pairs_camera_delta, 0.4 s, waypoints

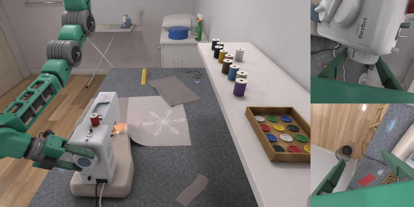R -553 189 679, 3 83 55, 81 -34 47, 104. L -226 190 642, 76 39 52, 63 -63 -46, 74. Base. Camera 738, -3 -83 -55

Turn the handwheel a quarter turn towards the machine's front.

R: position x=+0 y=+0 z=+0 rotation rx=+0.1 ry=+0.0 rz=+0.0 | L: position x=-2 y=+0 z=+1 rotation rx=-0.1 ry=+3.0 rz=-5.5 grip=-10 | base forward=+0 left=+0 turn_left=+0.0
